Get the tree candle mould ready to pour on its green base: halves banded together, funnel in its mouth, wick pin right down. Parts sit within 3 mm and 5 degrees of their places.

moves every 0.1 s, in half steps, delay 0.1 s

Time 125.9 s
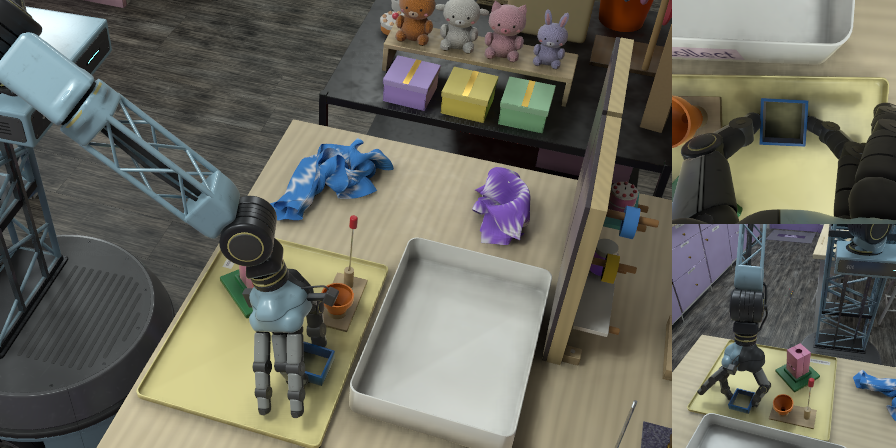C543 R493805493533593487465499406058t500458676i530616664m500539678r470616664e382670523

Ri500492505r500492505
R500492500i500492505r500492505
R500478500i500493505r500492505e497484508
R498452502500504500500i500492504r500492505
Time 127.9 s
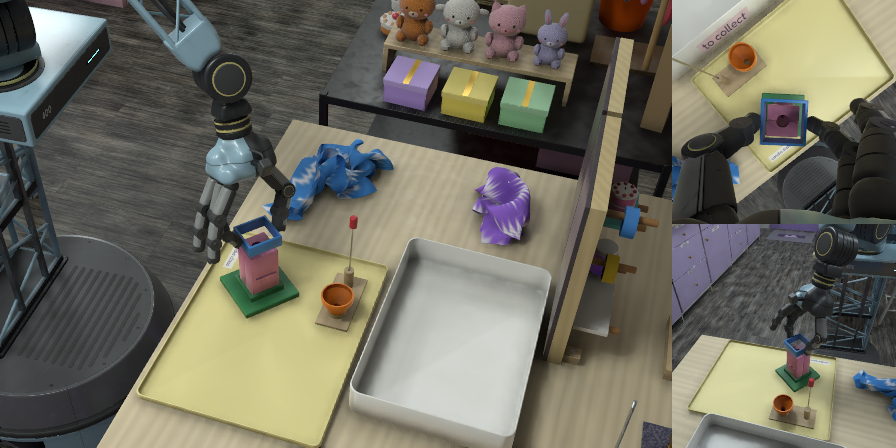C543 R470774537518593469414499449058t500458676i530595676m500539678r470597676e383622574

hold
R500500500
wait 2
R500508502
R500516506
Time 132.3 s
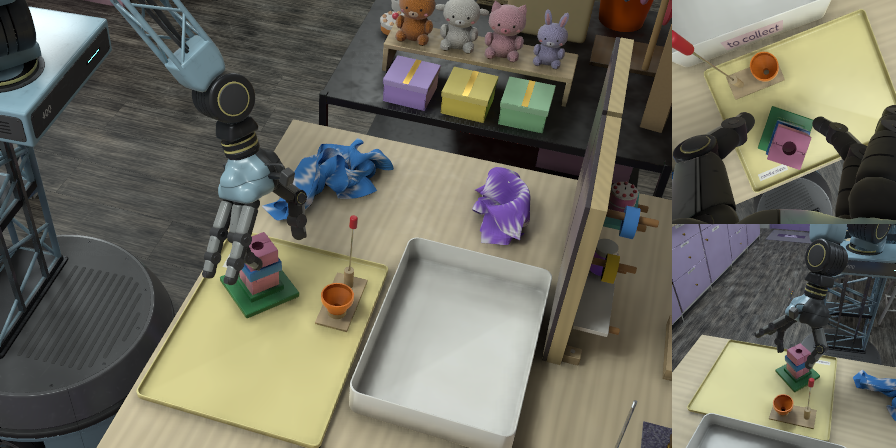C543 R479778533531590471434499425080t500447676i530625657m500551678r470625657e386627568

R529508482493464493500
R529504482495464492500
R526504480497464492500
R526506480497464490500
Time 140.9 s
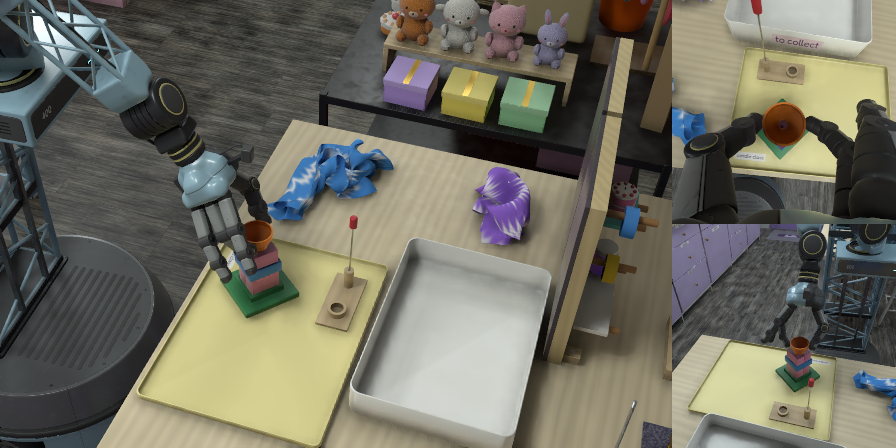C543 R469776537556581482475496403054t500461676i530602674m500538678r470594676e355632548

Rt500499500i500497502m500501500
Rt500496500i500504498m500504500r500506498
Rt500491500i500512492m500508500r500514493
Rt500490500i500512492m500510500r500520489
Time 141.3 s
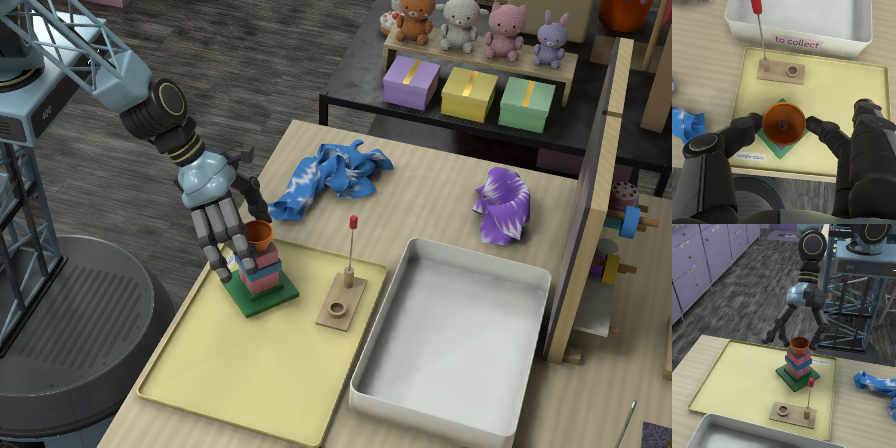C543 R469776537556581482475496403057t500459676i530601675m500539678r470596676e355632548

Ri500516488m500507500r500518489
Ri500512491r500515489
R498496500t500503500i500515488m500498500r500511491
R492480503t500507500i500512490m500493500r500507494
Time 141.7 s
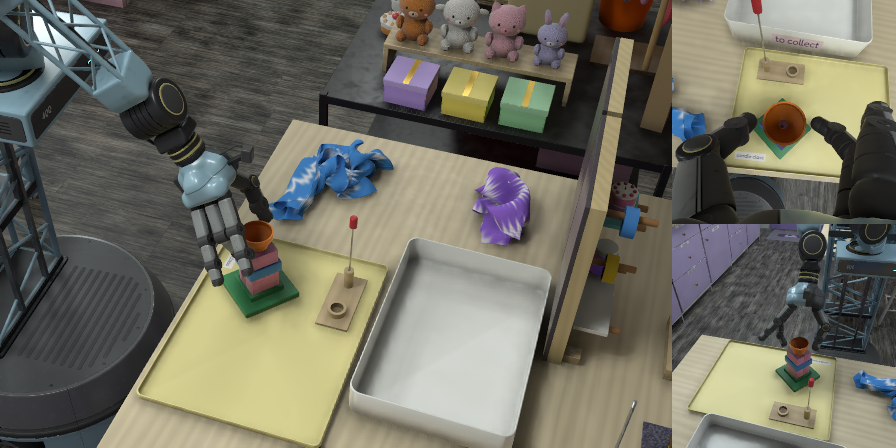C543 R469776537556581482475496403074t500450676i530613667m500548678r470618663e355632548

R488462505t500511500m500490500
R511446509500504498500t500512500m500488500
R543442513500508496500t500503500m500498500
R578448516499510492500t500504499i500501499m500494499r500499501
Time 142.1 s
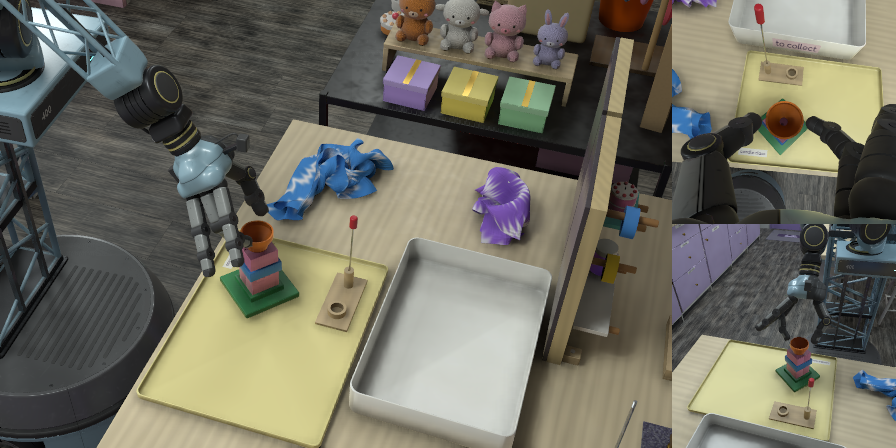C543 R468769538556581482474496404057t500459676i530622659m500539678r470624657e355626556

R594458519499514492500t500501500i500502498m500498500r500500499
R600464518499516490500t500505500m500495500e557508505
R600468520497516490500t500501500m500499500r500501499e554514496
R589480513497512492500t500504499i500502498m500494499r500501499e551524482
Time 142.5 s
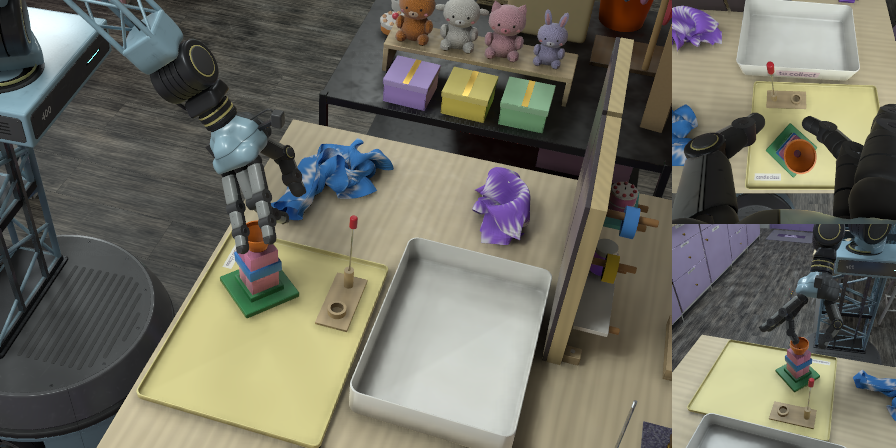C543 R486760542559577477465498406049t500462676i530622660m500535678r470622660e365623563

R575498504500510494500t500502500i500503497m500498500r500504496e548530472
R554514498500506496500t500502500i500503497m500497500r500503497e537536463
R534522493t500505500i500501499m500494499r500501499e525534464
R515516493t500499500i500504496m500500501r500505496e512524475
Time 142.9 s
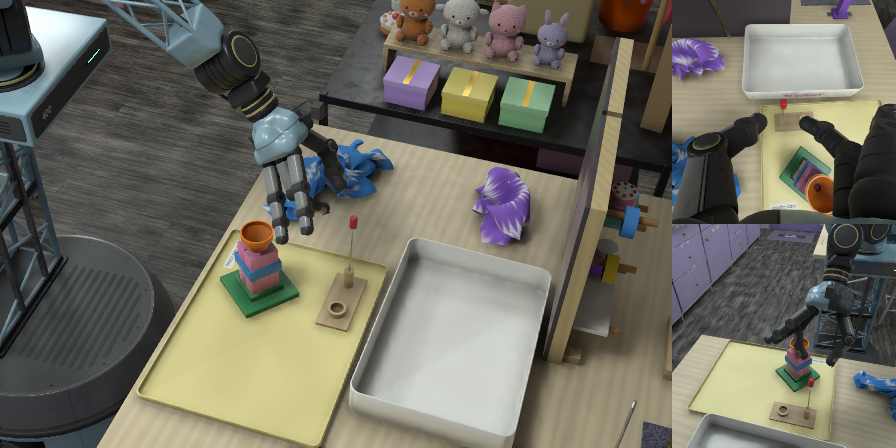C543 R502758543560575472458499409043t500465675i530621661m500532678r470620661e375628559

Rt500500501e503510488
R500500500m500503501r500505496
Ri500503497m500502500r500504496
Rr500502498
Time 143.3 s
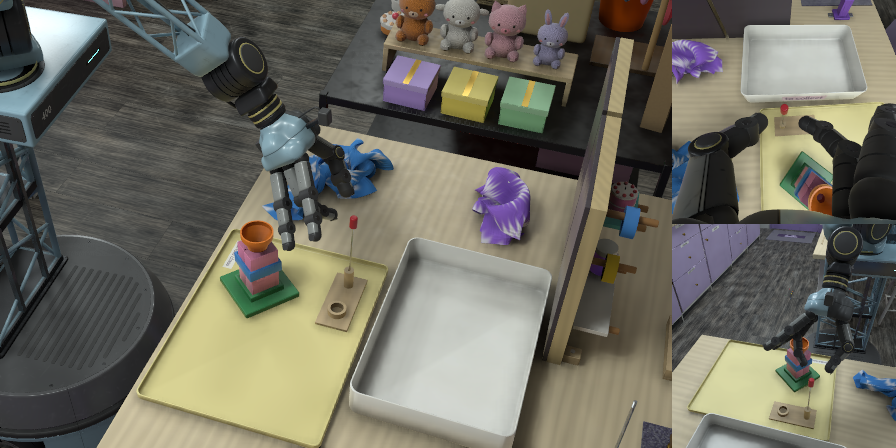C543 R504760543560575471458499409042t500466676i530620661m500531678r470623659e377631556

hold
Ri500503497
Ri500506495
R506506498500502498500t500505500m500496500
R517516491498502498500t500506500m500495500
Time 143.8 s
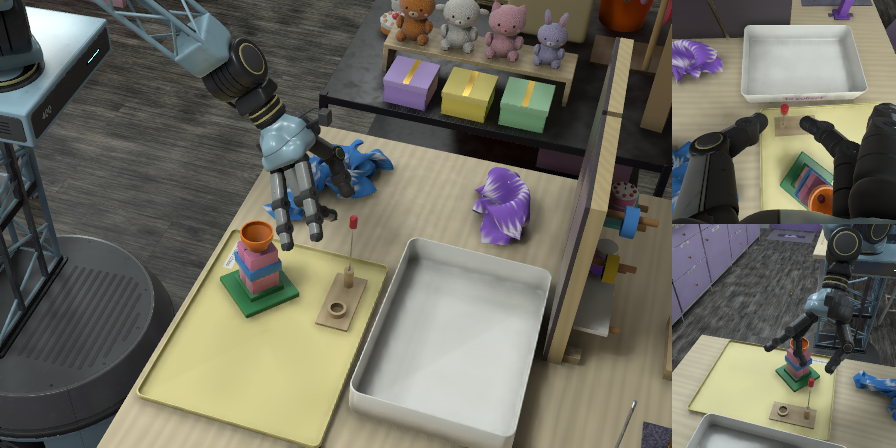C543 R504761543560575471458499409043t500466676i530618662m500532678r470625657e377632556

R527528486498502498500t500506500m500495500
R529534488498500498500t500506500m500495500
R523530490t500506500m500495500
R515524493500500498500t500506500m500495500
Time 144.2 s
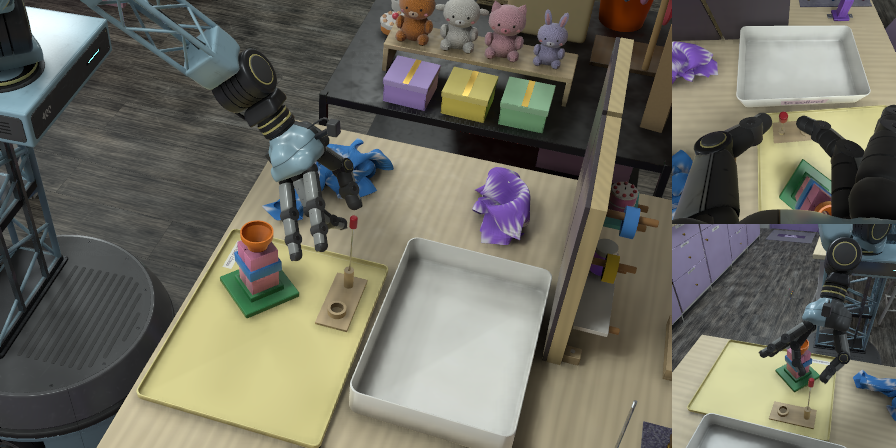C543 R508765540561574470457498410032t500472676i530624657m500527678r470625657e381637550

R510516495t500506500m500495500
R504508500t500506500m500495500
Rt500506500m500495500
Rt500506500m500495500
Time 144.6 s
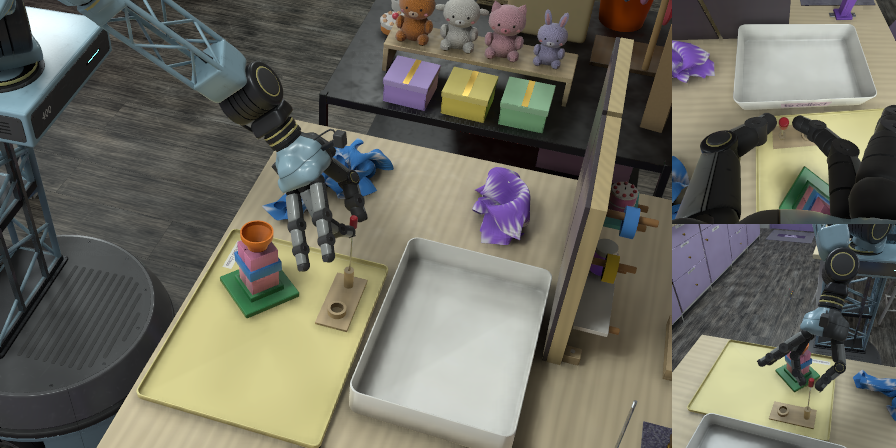C543 R511769539561573470457499410019t500478676i530624657m500521678r470625657e384642547

Rt500506500m500495500
Rt500506500m500495500
Rt500503498m500496498
Rt500505497i500497502m500490496r500495504
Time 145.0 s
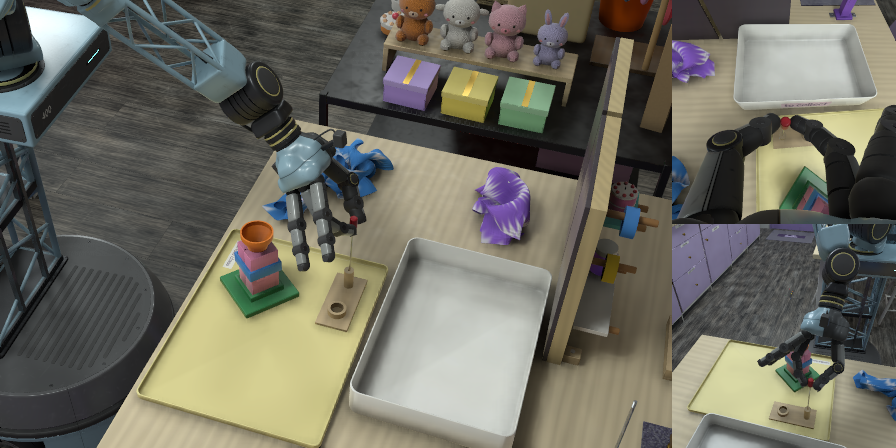C543 R511769539561573470457499410010t500484677i530624657m500518679r470625657e384642547

R500494500t500509495i500493506m500485493r500493506
R500482500i500492506m500485494r500493506
R500470500t500510496i500492506m500485494r500492506
R500466500i500492506r500492506
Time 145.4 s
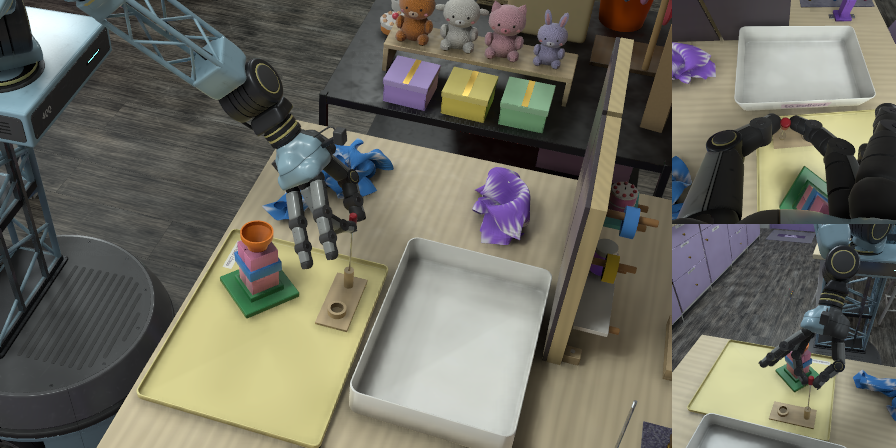C543 R511767539561573470457499410008t500485675i530617663m500516678r470618662e383640548

R498454500i500492505r500492506
R494438500i500492505r500492505e478454548
R484420499500496500500i500492505r500492505
R468412497500494500500i500492505r500492505
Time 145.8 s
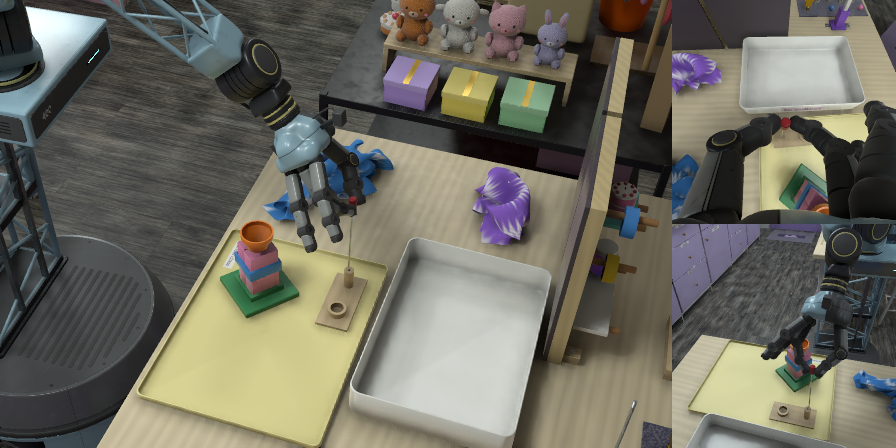C543 R510756540562573470457499409008t500485675i530608669m500516678r470608669e380633555

R446416496500492500500i500492505r500492505
R428428498500490498500i500493504
R427448496500490498500e440450573
R446470496500492500500e458468550
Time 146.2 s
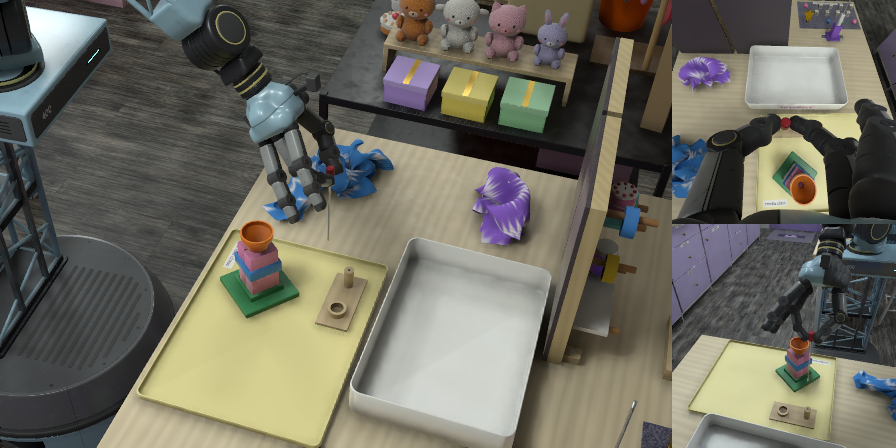C543 R498740539564572474463499407008t500485675i530599675m500516678r470600675e369619573

R464486499e474482530
R472492498500496500500e475490514
R470492498500496500500e468496499
R470490498500496500500
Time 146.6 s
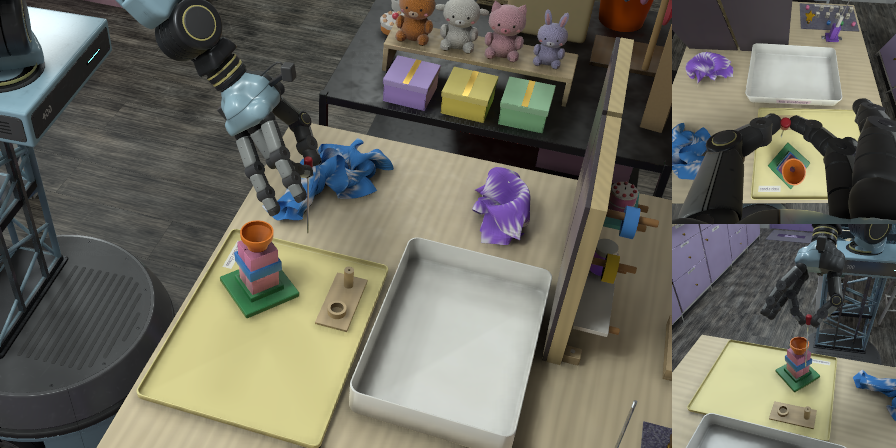C543 R490736539565572476466499406008t500485675i530598675m500516678r470599675e361613581

R470488498500496500500
R468488499500496500500
R468486497
R470486498500496500500
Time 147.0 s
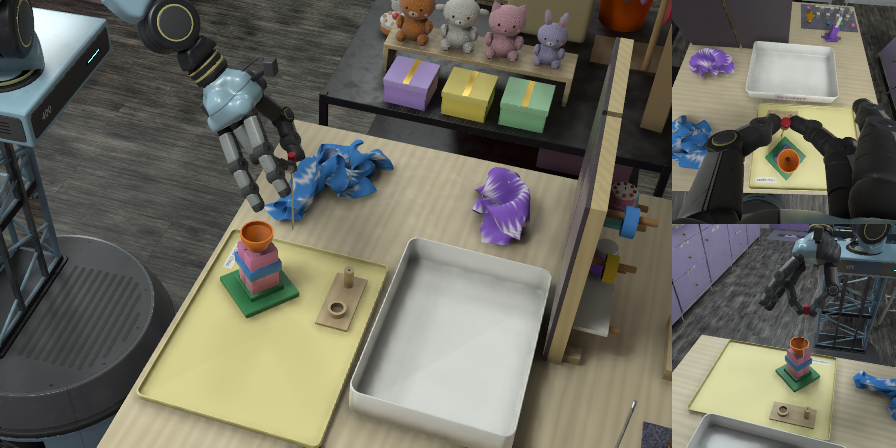C543 R484734538565572477469498405008t500485675i530598675m500516678r470599675e352614578

R468486501
R466486497502496498500
R466486499502496498500
R458488497500496500500e432516473
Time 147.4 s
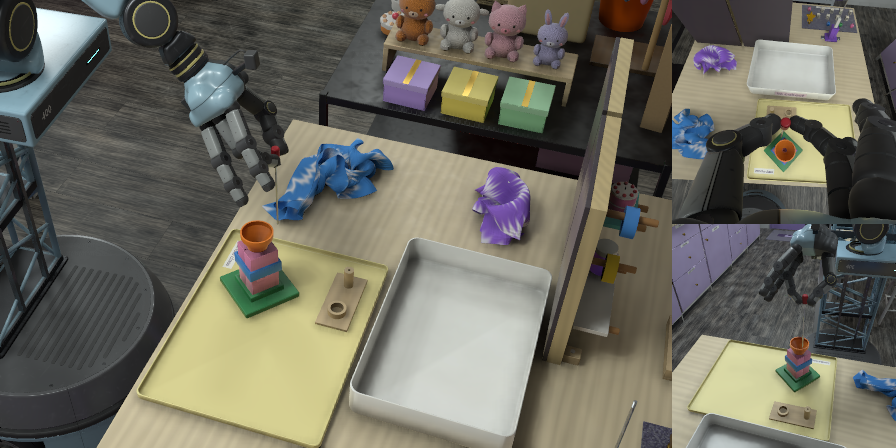C543 R477731538566572479471499404008t500485675i530598675m500516678r470599675e340615573

R452488498500496500500e430514484
R460498499500496498500e451508494
R478516500e488502501
R494524500500498500500e512496505
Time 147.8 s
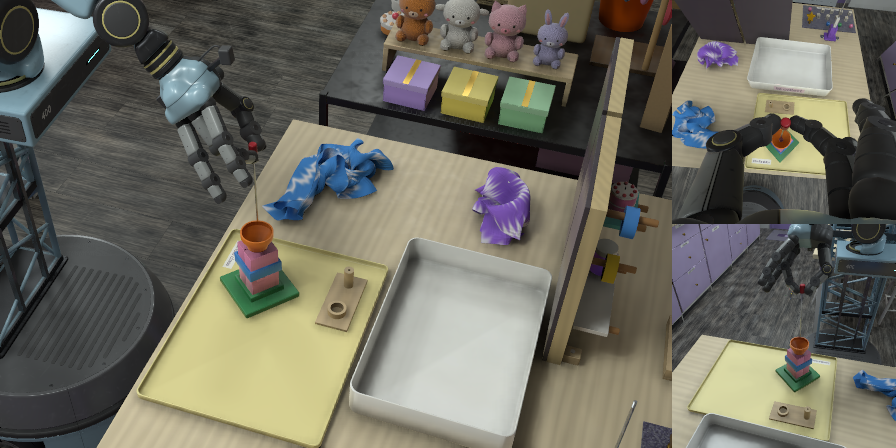C543 R468730538567572481473499404008t500485675i530598675m500516678r470599675e328617571

R502516502e514496505
R500506500e508498503
Re502500502
Re500500500
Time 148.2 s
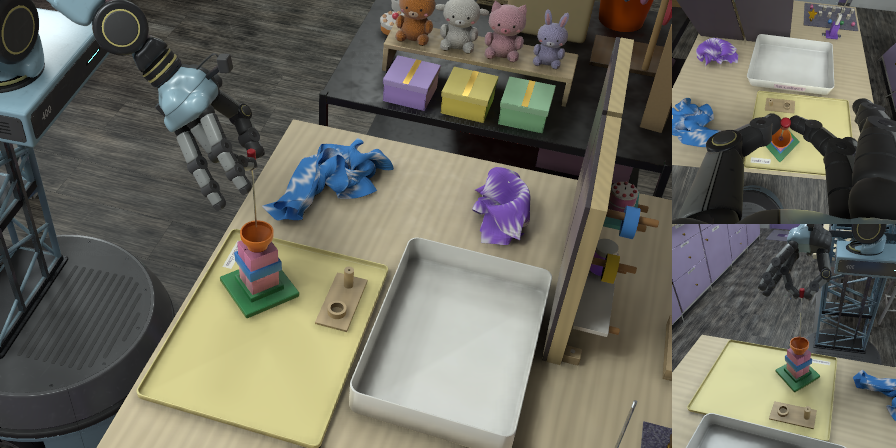C543 R468733538567572481474499403008t500485675i530598675m500516678r470599675e330617572

Re500500500
Re500500500
Re500500500
Re500500500
Re500500500
hold
R500510502
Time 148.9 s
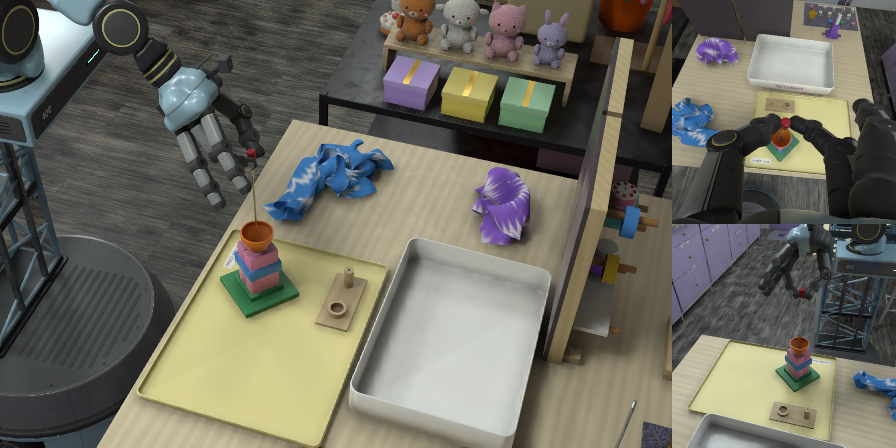C543 R468733538567572481474498403008t500485675i530598675m500516678r470599675e330617572

R502524502500498502500
R502536504498498502500
R500536502498498502500
R500528506
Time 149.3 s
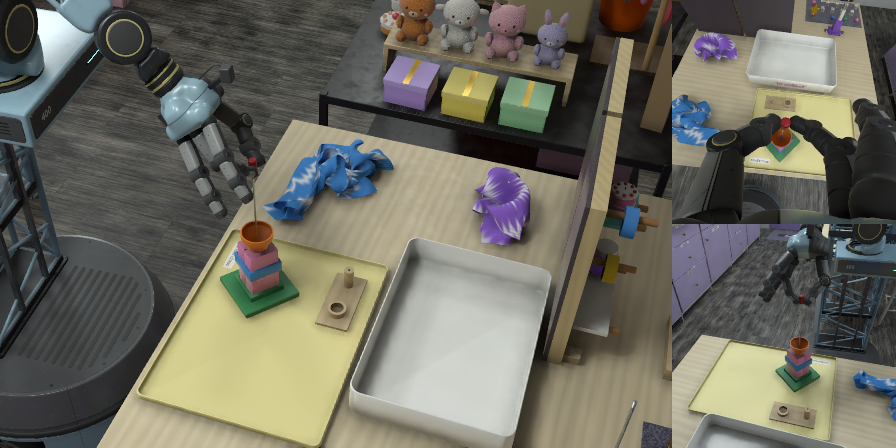C543 R468738538567572481475498403008t500485675i530598675m500516678r470599675e336615575

R498526500
R500524496
R502524502
R500524500
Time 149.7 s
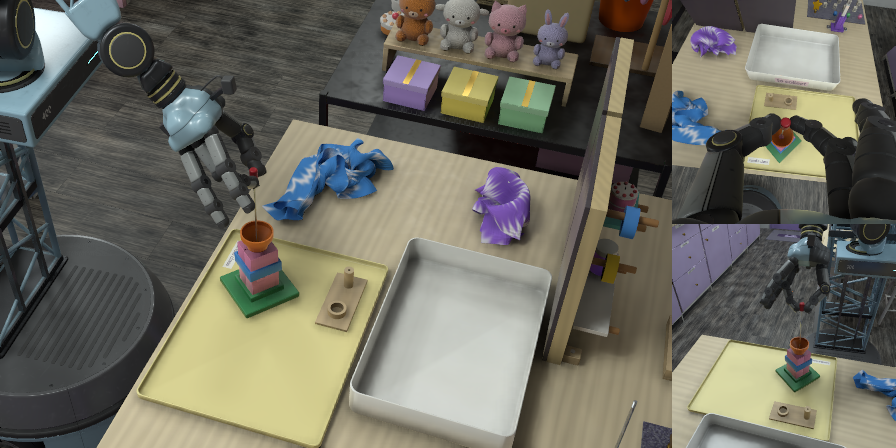C543 R469743538567572481476497403008t500485675i530598675m500516678r470599675e349611584

R498528500
R500534500
R500538500
R500540498
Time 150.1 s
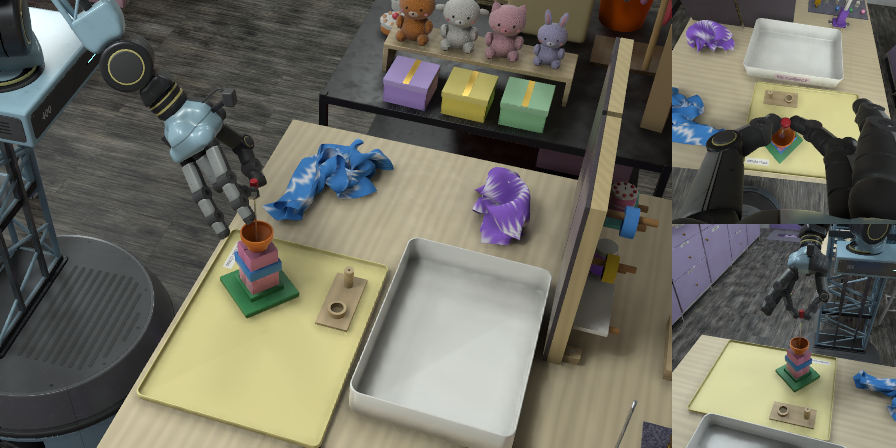C543 R469749538567572481475497403008t500485675i530598675m500516678r470599675e356611585

R498546498
R500554500
R500552500
R500542498
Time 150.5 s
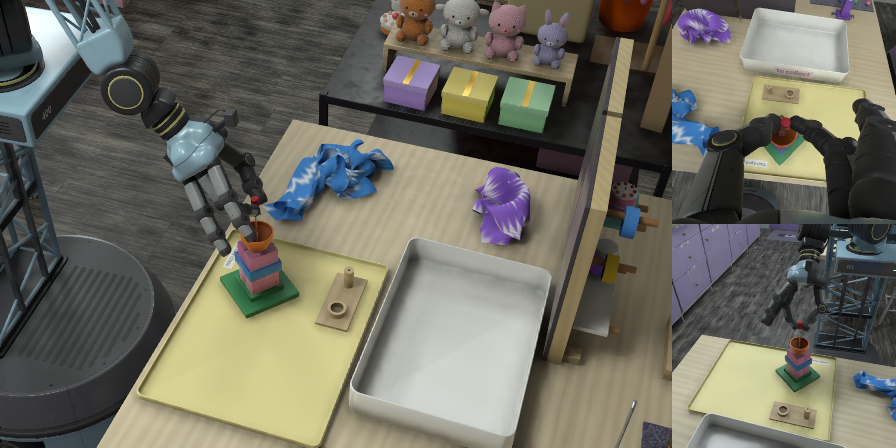C543 R469759538567572481476498403008t500485675i530598675m500516678r470599675e365614582

R498530498
R500524500
R500516500498502502500
R500510500496502502500
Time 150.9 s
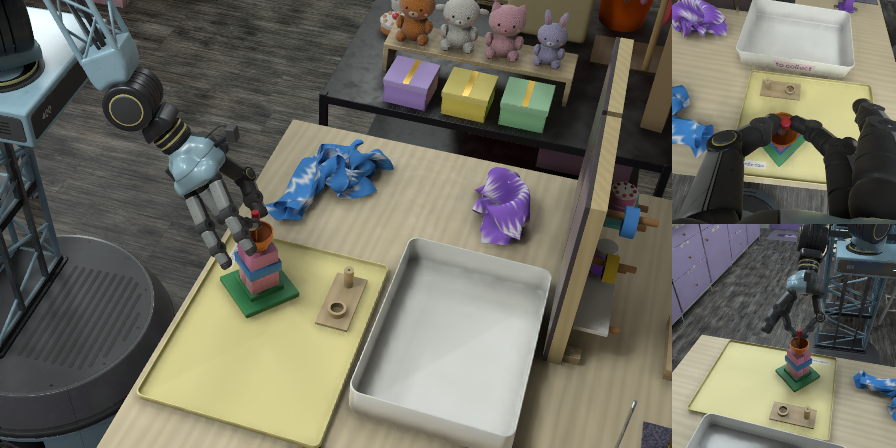C543 R469766537567572481475497403008t500485675i530598675m500516678r470599675e371617579

R498506498496500502500
R500506498
R500506496498500500500t500508497i500499500m500484494
hold
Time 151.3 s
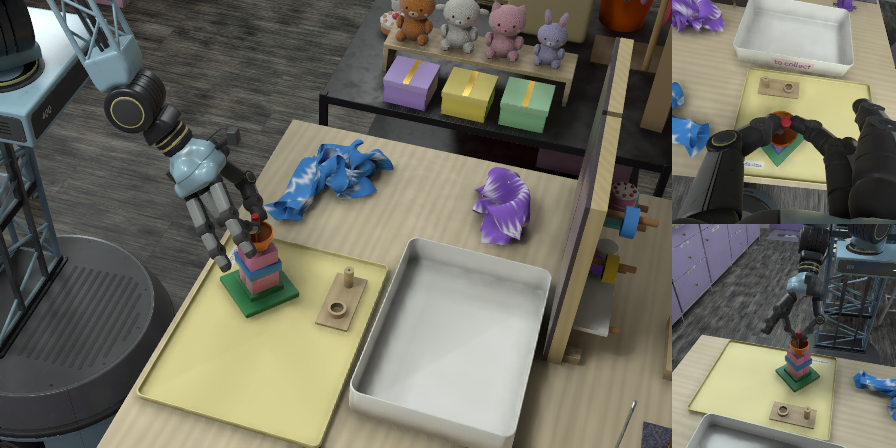C543 R469767537566572480475495403008t500485675i530598675m500516678r470599675e373617579

hold
R498500500i500498501
hold
hold
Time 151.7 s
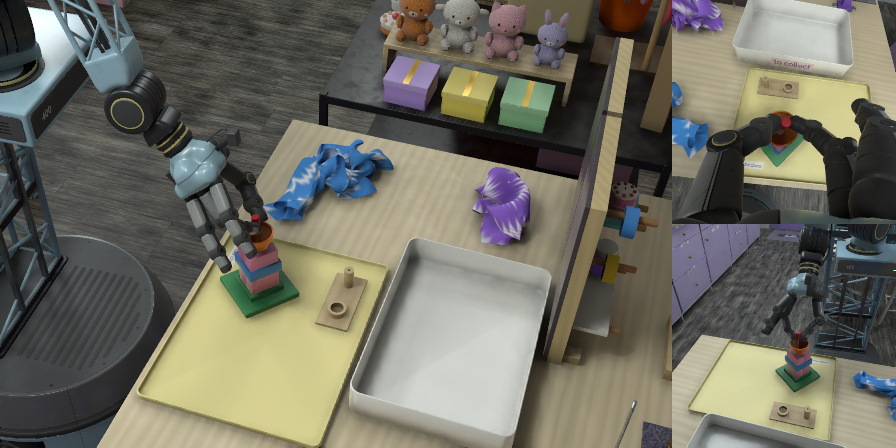C543 R469767537566572479475495403008t500485676i530596676m500516678r470599675e374617579

R500500502498500500500
R498502502496500502500
R498504504496500502500
R500504502496500500500
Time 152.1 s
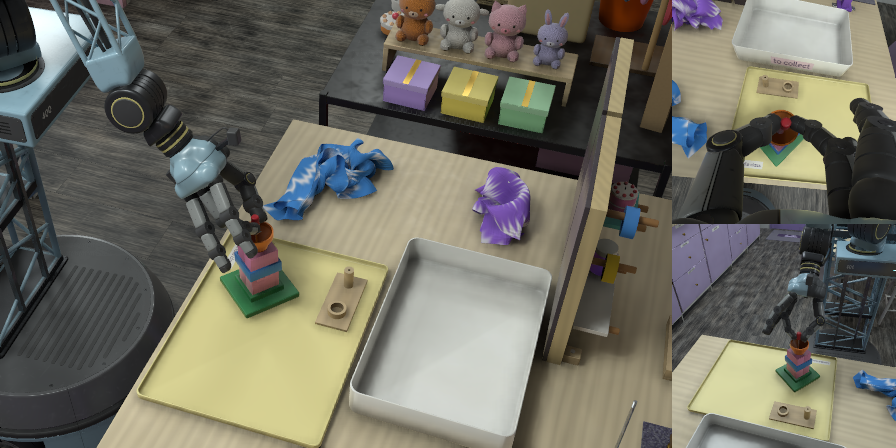C543 R469768537566572478475493403008t500485676i530595677m500516678r470599675e375617580

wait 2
Rt500506498m500488495
Rt500502499m500496498
Rt500499500m500501500
hold
Rt500499500
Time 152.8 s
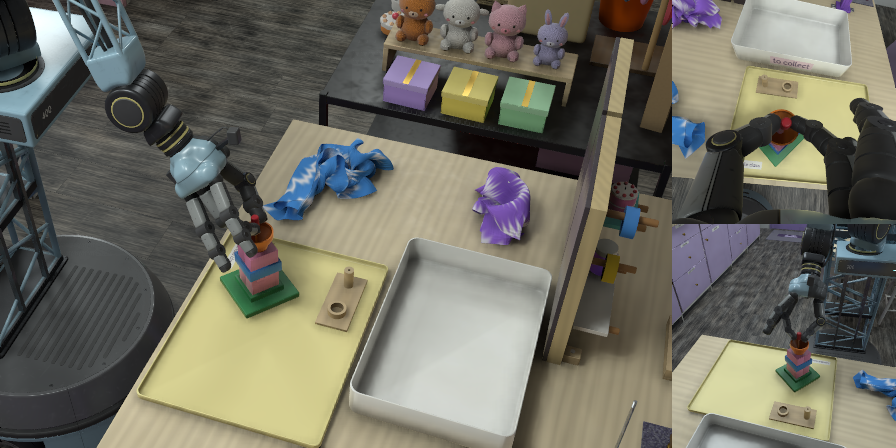C543 R469768537566572477475492403010t500484676i530595677m500517678r470599675e376617581

Rt500499500m500501500
Rt500497500m500503500
Rt500491500i500510495m500507500r500508495
Rt500489500i500517491m500509500r500514491
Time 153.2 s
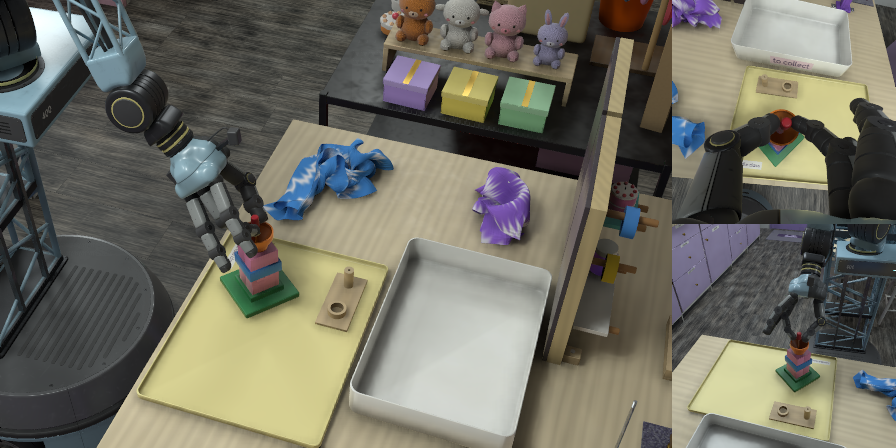C543 R469768537566572477475492403014t500482676i530595676m500520678r470599675e377617581

Rt500490500i500522486r500519487
Ri500519487r500515489
Rr500512491
Ri500508493r500508494
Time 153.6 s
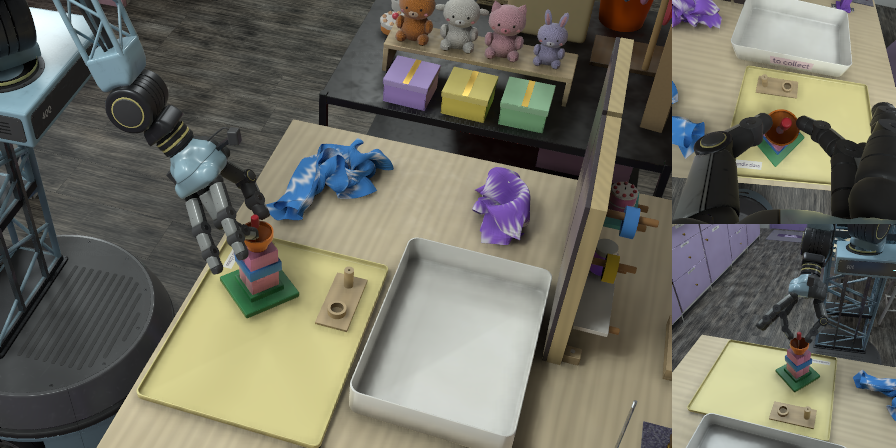C543 R469768537566572477475492403033t500471676i530619662m500527678r470618662e377617581

Rr500505496
Ri500503497
hold
Rr500501499
R498498500t500498500m500501500
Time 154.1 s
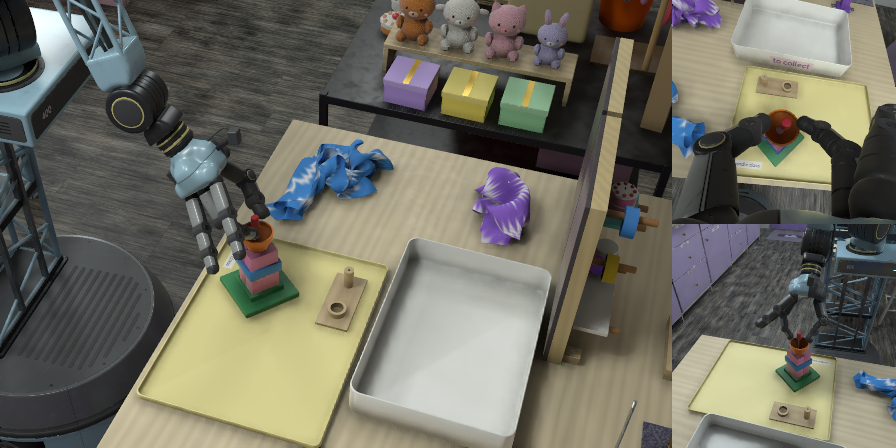C543 R469768537566572477475492403034t500471676i530621660m500528678r470624658e377617581

R488486503t500495500i500505496m500505500
R474470506502500500500t500491500m500508500
R461450509504500500500t500489500i500503497m500511500r500502498
R451440512506500500500t500491500m500509500e434464557
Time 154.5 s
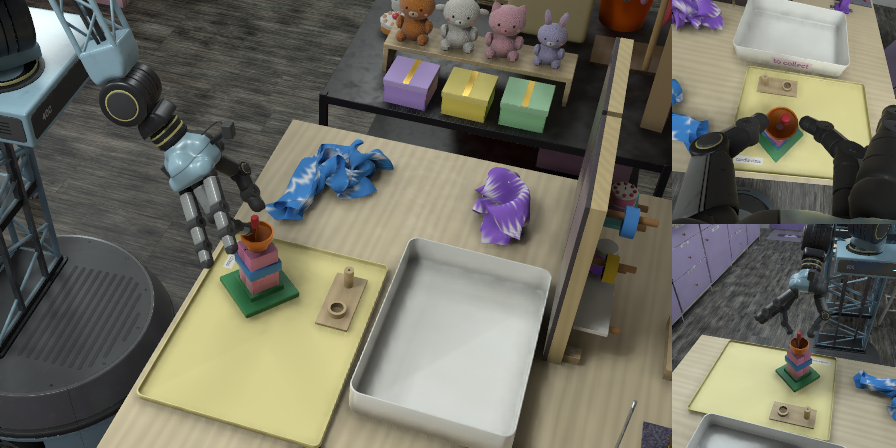C543 R465764538566572477475493403045t500465676i530625657m500533678r470623659e373615583

R449436512506500500500t500494500e437466569
R451438514506498500500
R453440510506500500500
R455444510506500498500
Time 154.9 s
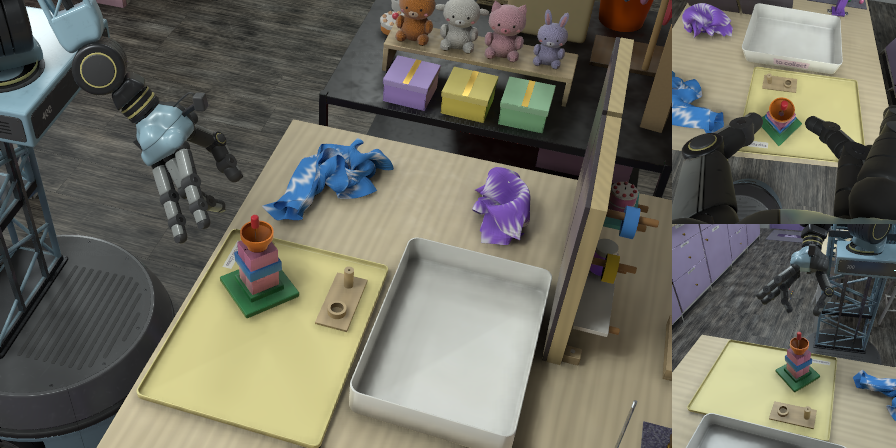C543 R455751541566572480475496403058t500458676i530625657m500540678r470623659e360608596

R461450511
R469462509504498500500
R480474504
R492488501
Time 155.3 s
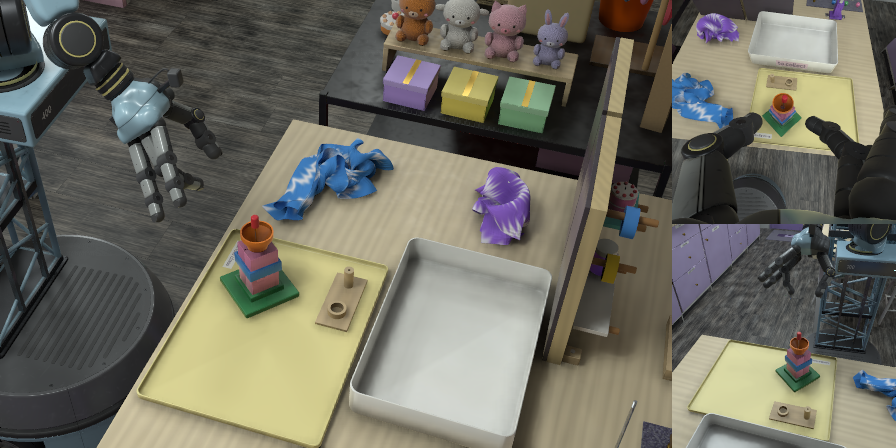C543 R447742543567572482475499403059t500458676i530625657m500540678r470623659e351605610

R498494500
hold
hold
hold
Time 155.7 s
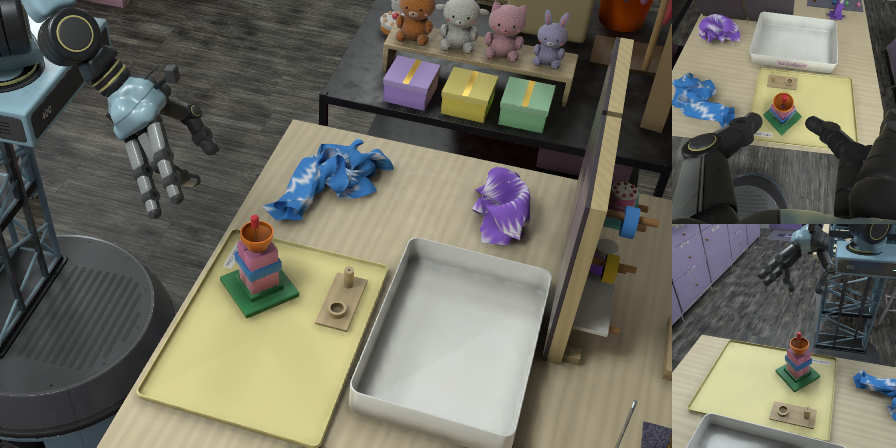C543 R447740543567572482475499403059t500458676i530625657m500540678r470623659e350604612

hold
hold
hold
hold
